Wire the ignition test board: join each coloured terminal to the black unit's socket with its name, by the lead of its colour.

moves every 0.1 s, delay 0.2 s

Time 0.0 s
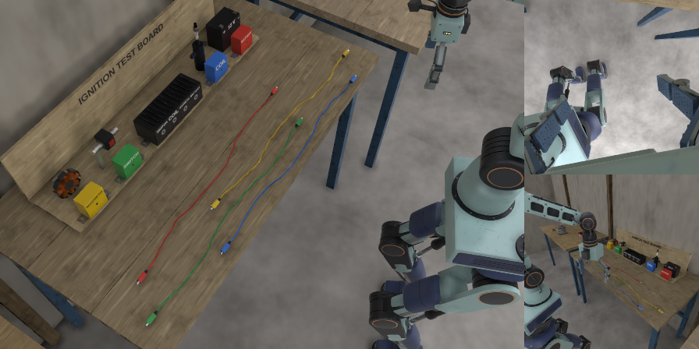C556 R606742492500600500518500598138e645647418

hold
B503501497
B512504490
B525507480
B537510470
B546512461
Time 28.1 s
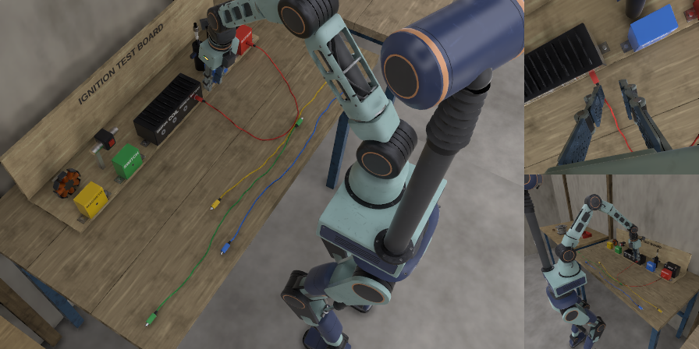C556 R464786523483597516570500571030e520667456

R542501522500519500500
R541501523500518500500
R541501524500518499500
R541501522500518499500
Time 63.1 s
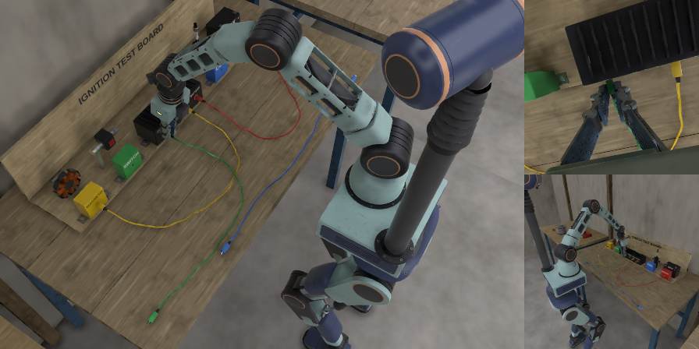C556 R431800485483598512553499585011e503677444

R499501501500500500500
hold
hold
hold
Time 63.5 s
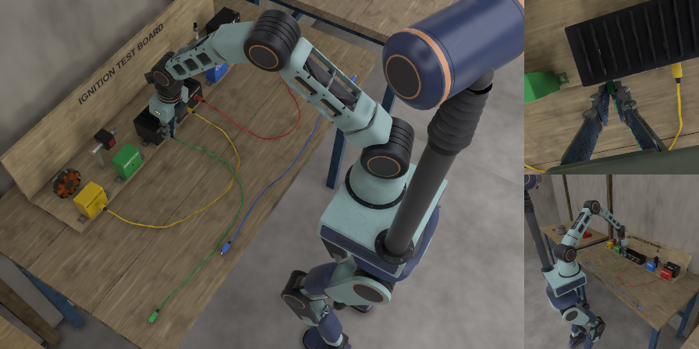C556 R431800485484598511553499585011e502677444

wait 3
R500501500
R501501499
hold
hold
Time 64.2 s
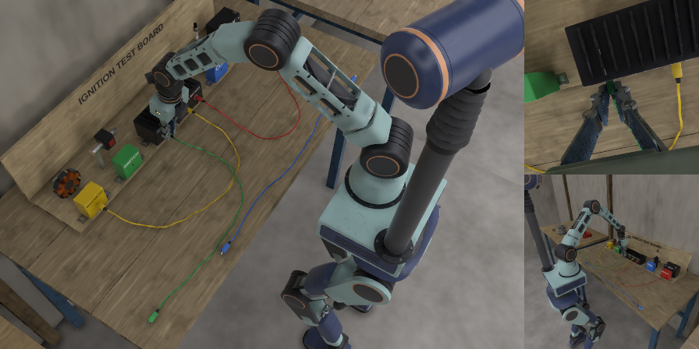C556 R431800485484598511553499585011e503677444

R501501499500500499518
hold
hold
hold
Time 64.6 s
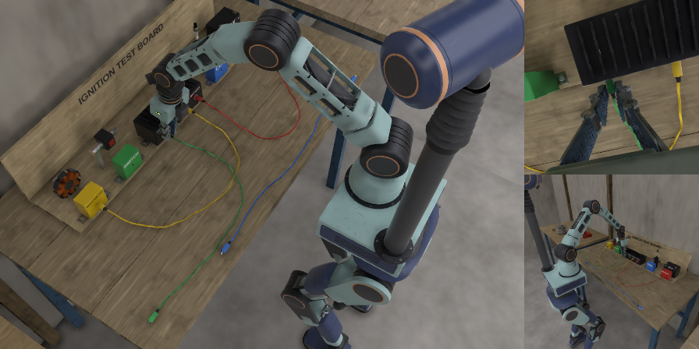C556 R431800485484598511553499585020e503677444

R501493500
R503481498
R505472490500495500500
R505470477500488500500
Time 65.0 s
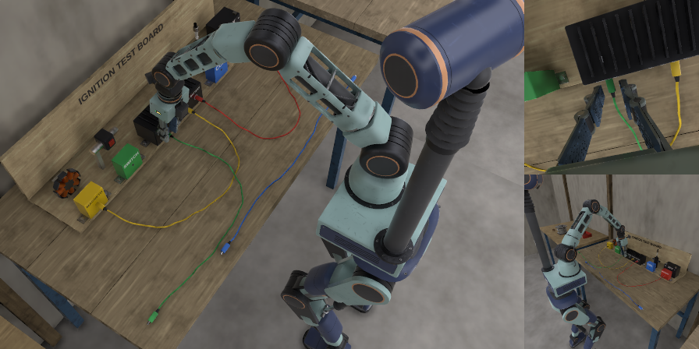C556 R431799485484598511553499585030e503676443

R504477464499484500500
R502489455500483500500
R501498451500482500500
R500501449500482500500
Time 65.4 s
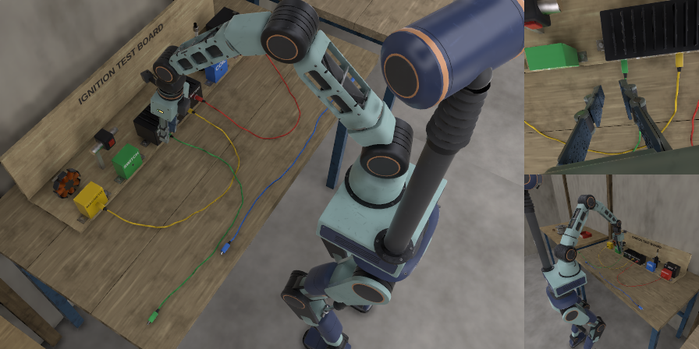C556 R433787476482598508540499592030e511668440

R500501450500482500500
R501502448499481500500
R501502449499482500500
R500501450499482500500
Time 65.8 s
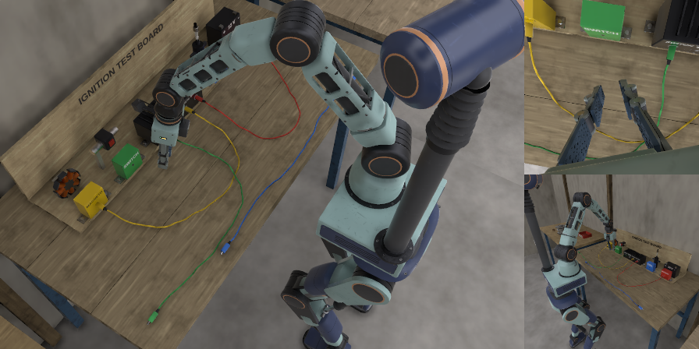C556 R433787451480598503510499600030e514664434

R500501449500482500500
R501501449500482500500
R501501450499482500500
R500501450499482500500
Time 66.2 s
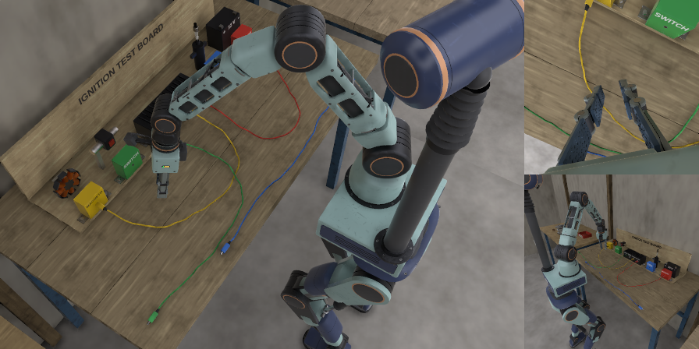C556 R433788428480598497482499598030e515663429

R500501449500482500500
R501501449500482500500
R501501449499482500500
R501502449499481500500
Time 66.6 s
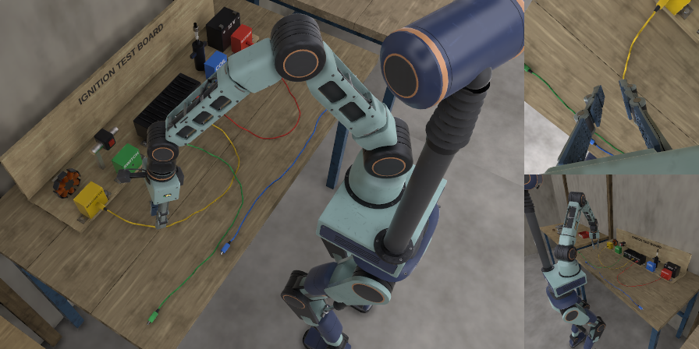C556 R433788406482598492456499590030e513664424

R500502449499481500500
R501504449499482500500
R501507450500482500500
R501511451500482500500
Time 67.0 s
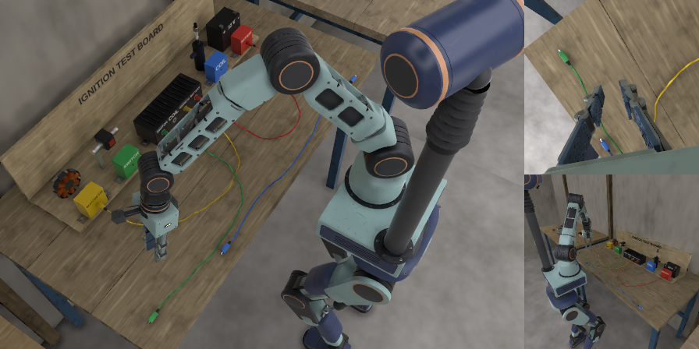C556 R433789384485598487433500574030e510667419

R501514454499483500500
R501517460499485500500
R501517470499487501500
R501514478499491501500
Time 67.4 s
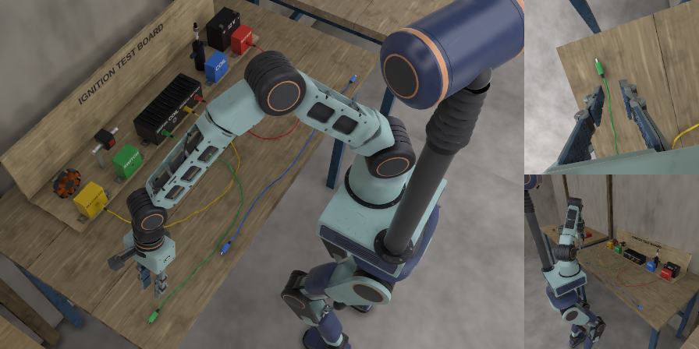C556 R433794363489598483416500554030e503673412

R500508487500495500500
R500503494500497500500
hold
R500500501
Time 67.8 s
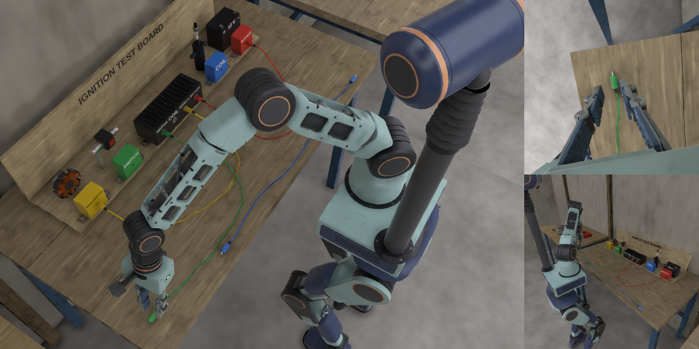C556 R433799354491598482410500543030e499679408

hold
R499504501500502500494
R498509502499505500500
R498513502499506500500
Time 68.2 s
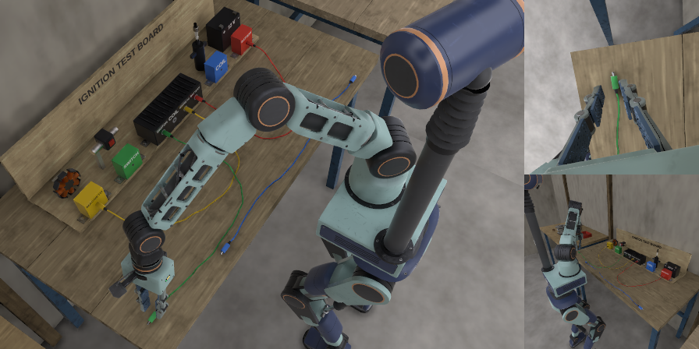C556 R433800354491598482410500543030e498680408

R498515502500507500500
R499516501500507500500
R500515500
R500512501500502501500
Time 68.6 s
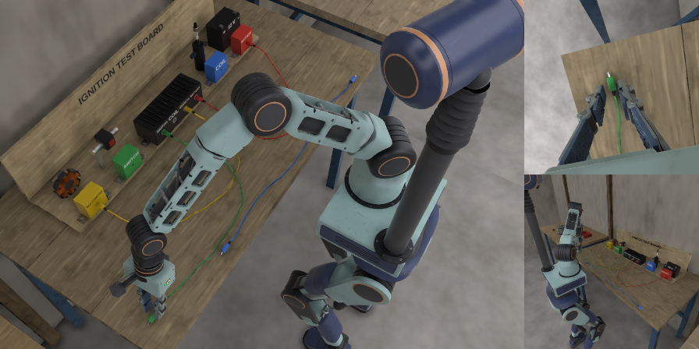C556 R433805355490598482414500551024e497682407

R499508501
R500505500
hold
R500501500500500500476
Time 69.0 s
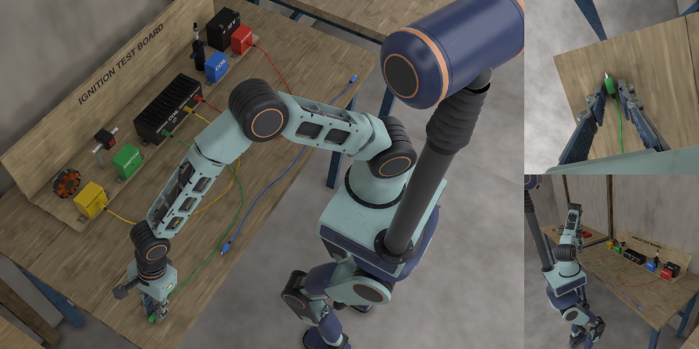C556 R433810356488598482416500554024e496684405

hold
hold
hold
hold
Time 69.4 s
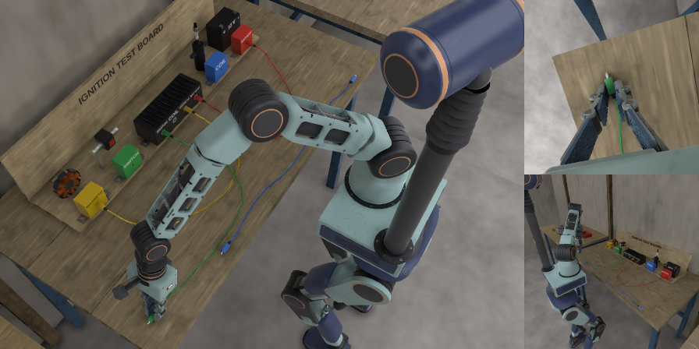C556 R433810356488598482416500554012e496684405

hold
hold
hold
R497488502500501500500
R492475504500503500500
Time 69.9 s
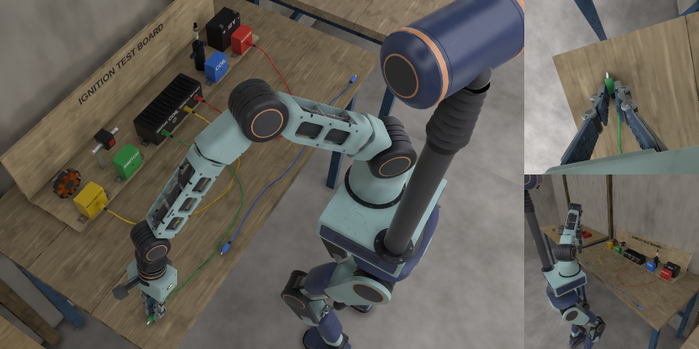C556 R433810356488598482416500554012e496684405

R487465509500509500500
R483464513500515499500
R475470519500517499500
R469479527500518500500
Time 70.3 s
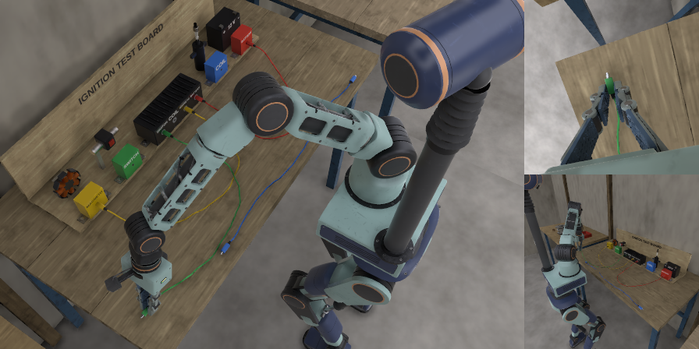C556 R429801358487598483419500559011e499680406

R465490531500519500500
R464497533500519500500
R467501535500518501500
R471500539500518501500
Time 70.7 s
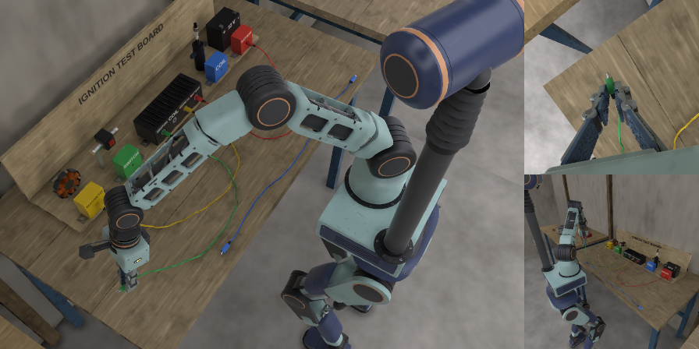C556 R419791367484598486436500577011e499680408

R479500543500519501500
R487501546500519500500
R498502547500518500500
R506501548501518500500e508489507
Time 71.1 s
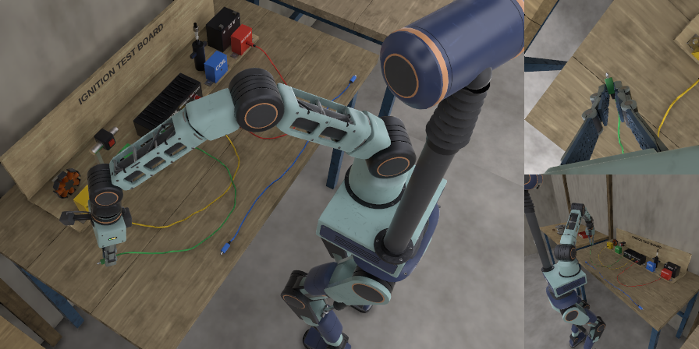C556 R405791386481598492463501593012e495684412

R513501547501518500500
R518502544501518500500
R521502544501519500500
R523502542500519500500
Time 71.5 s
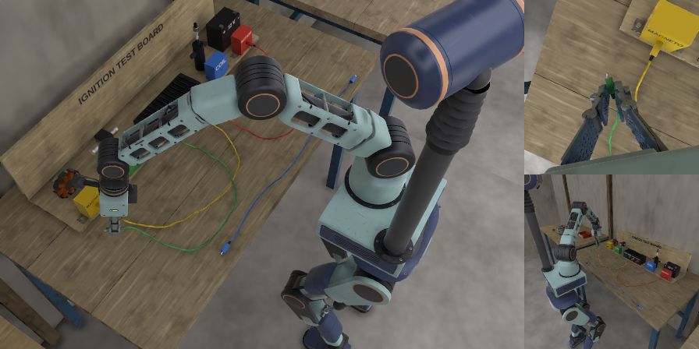C556 R407792406479598497490501599012e497680416

R524502542500518499500
R524503543500518499500
R520504543500518499500
R515506544501518500500
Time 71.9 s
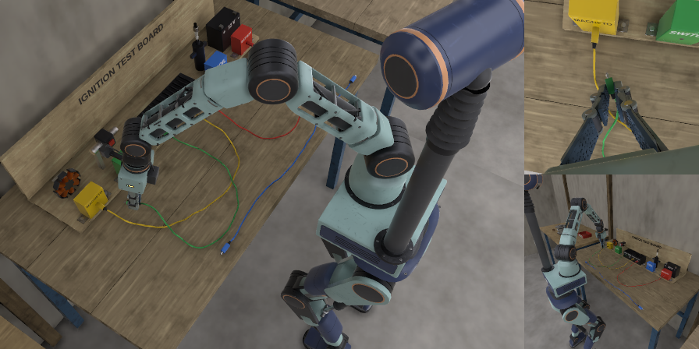C556 R417793425479598504519501598012e503673420

R501511538501517500500
R489514529500515499500
R483514521500510499500
R485509512500504501500
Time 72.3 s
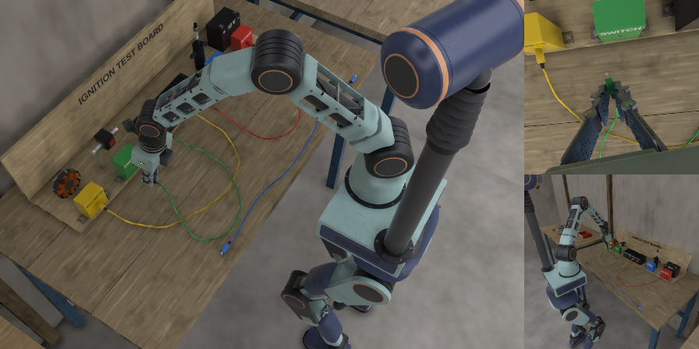C556 R423795442480598508541501591011e504672423

R492504505501502501500
hold
hold
hold
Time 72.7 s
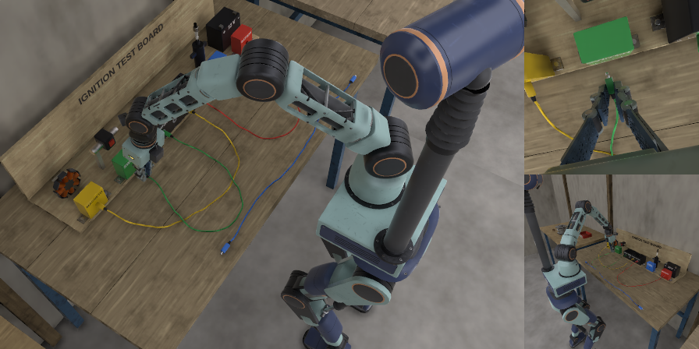C556 R417800450482598511553500585011e498679425

R500500500
R499500502
R499500504
R498500504500500501500
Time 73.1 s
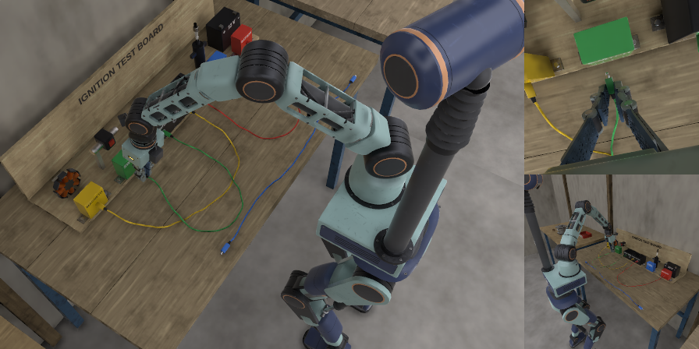C556 R417800450482598512553500585011e498679424

R498500504
R498500505
R498500505500499501500
R498500505
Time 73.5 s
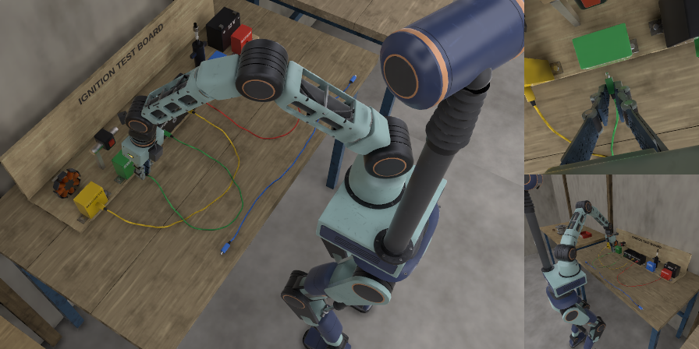C556 R416800452481597512553500585011e498679425

R498499505
R497500504
R496500503
R495500502
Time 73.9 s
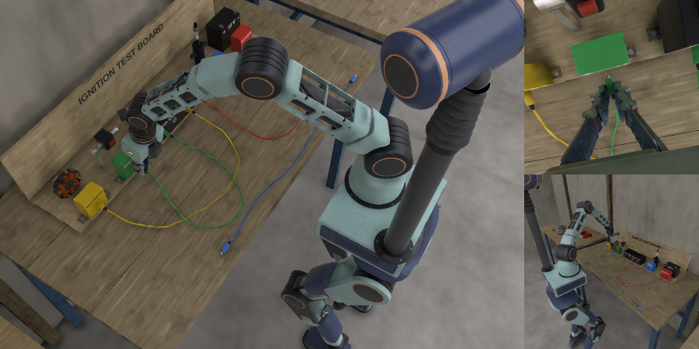C556 R415800454480597511552501585011e497679427

R495500502
R494499503501500501500
R493499504
R492499505
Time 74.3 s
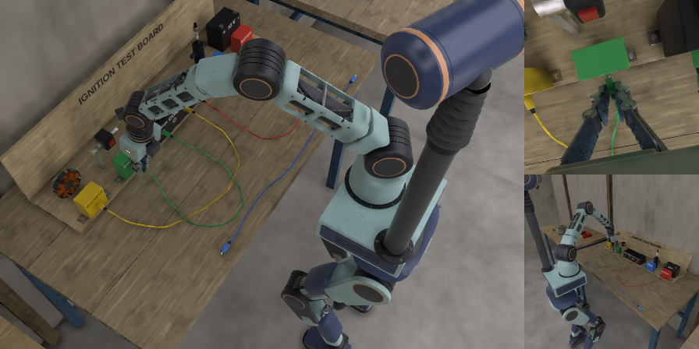C556 R414800455481597511553500585012e496681427

R490499505
R489499506
R487499507
R486499508
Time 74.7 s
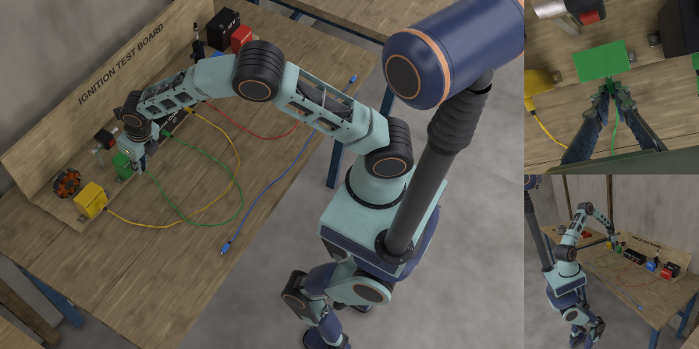C556 R413800455482598511553500585011e495682428

R500501500500500500500
R502500499500500502500
hold
R501500499500500500500
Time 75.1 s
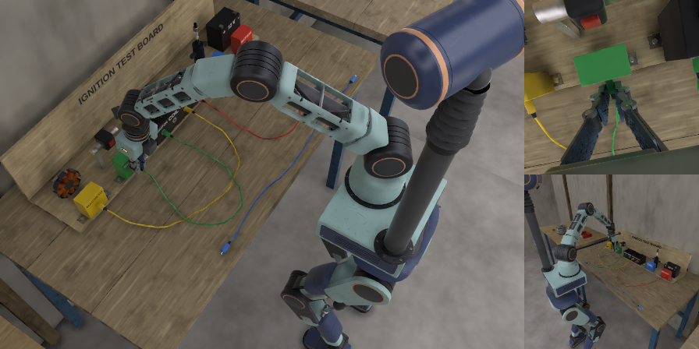C556 R412800456482598511553500585012e495683428

hold
hold
R502499498500500501500
R503499498
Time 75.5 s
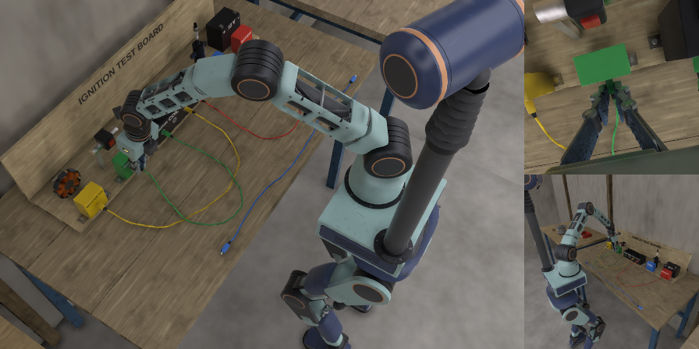C556 R412800456481597512553500585012e496682428

R504499497
hold
hold
R501499500500500500500
hold
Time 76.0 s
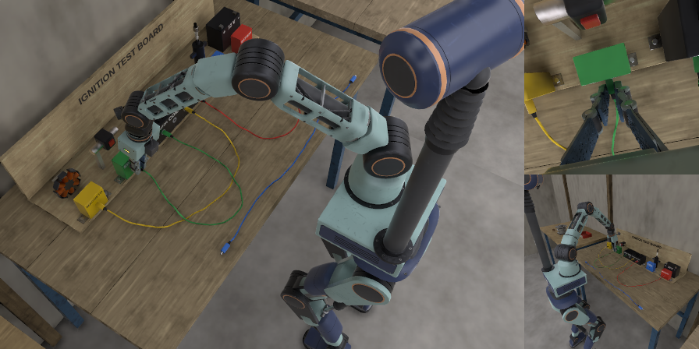C556 R412800456479597512553501585012e496681428

hold
hold
R500500500
hold
hold
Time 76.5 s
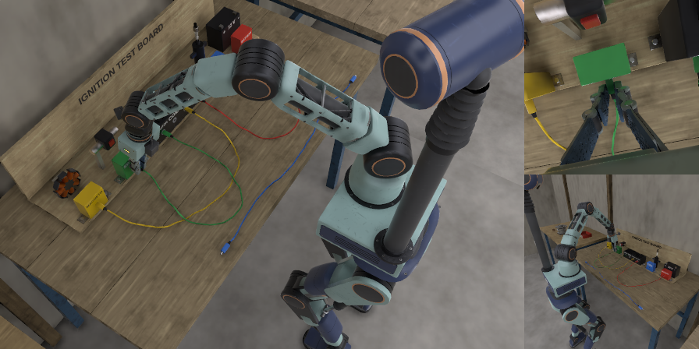C556 R412800456479597512553501585012e496681428

hold
R500500500500500500518
hold
hold
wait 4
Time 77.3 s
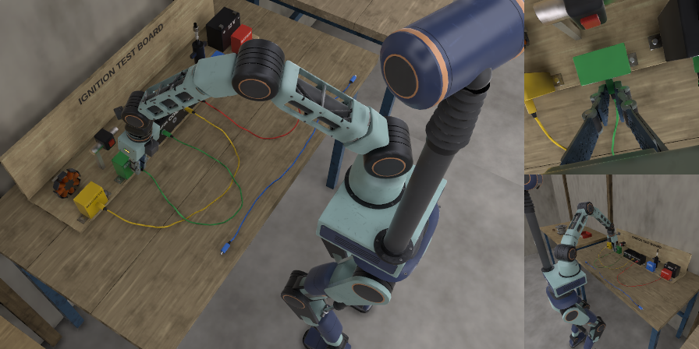C556 R412800456479597512553501585013e496681428

hold
R501497499
R504485497500499499500
R509474494500498499500
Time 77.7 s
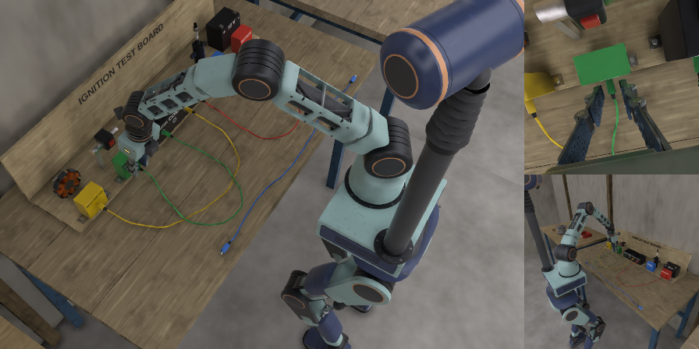C556 R413800456479597512553501585030e496681428

R513470490500492500500
R518474486500485500500
R523483480500482499500
R528492476500482499500
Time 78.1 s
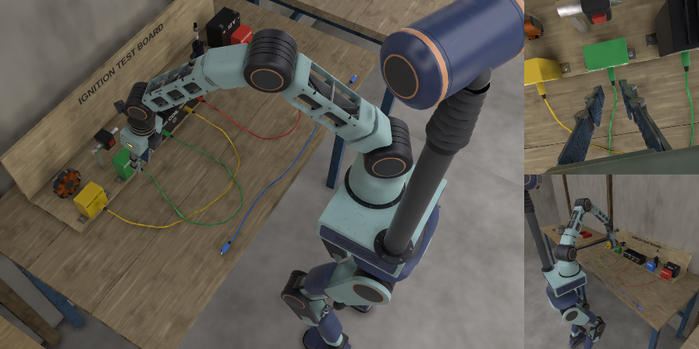C556 R416791453479597511548500588030e502674427

R530498473500482499500
R531501474500481499500
R530502474500481499500
R530502474499482499500
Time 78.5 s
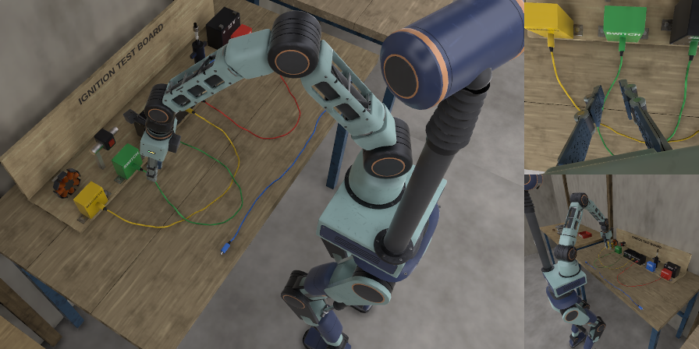C556 R429786442477597505519500598030e512665427

R530501473499482499500
R531502473500481499500
R530502474500482499500
R529502474500482499500
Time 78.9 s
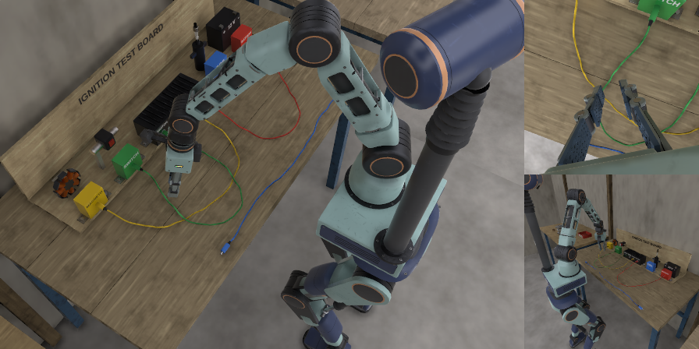C556 R442787430477597498491500600030e521659428

R530502474500482499500
R530503474500482499500
R530506474500482499500
R530508474500481499500
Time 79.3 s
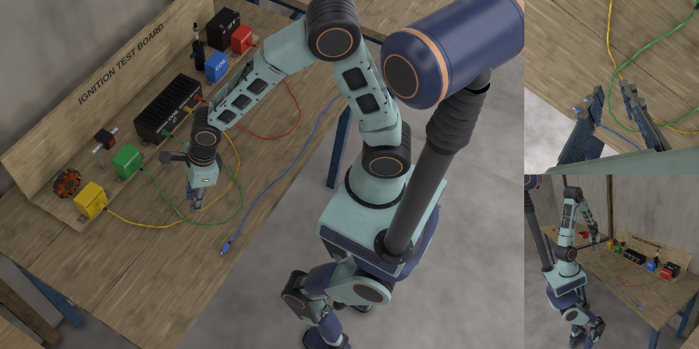C556 R455788418479598493464499593030e528655428

R529511475500482499500
R528514477500482499500
R524516480500484499500
R521516482500486499500
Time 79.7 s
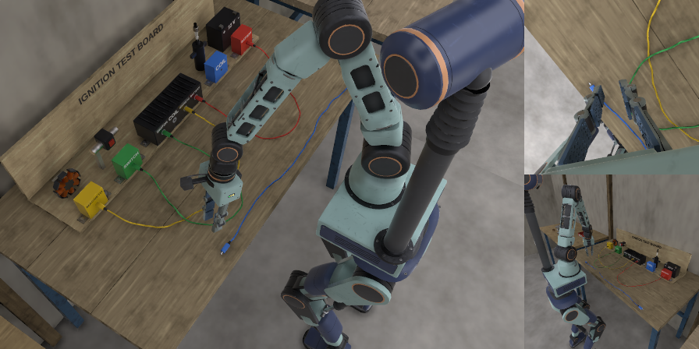C556 R468792407483598488439499580030e532653427

R515513487500489500500
R510509491499492500500
R505505496
R501501499
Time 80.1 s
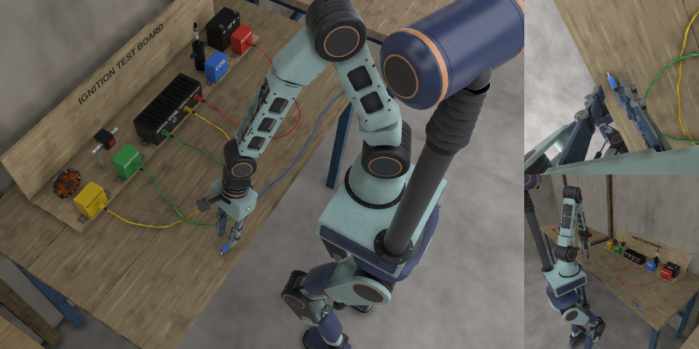C556 R476798400486598485425499566030e529655427

hold
hold
R498506502500497500494
R496512503500494500500
R495516503500492500500
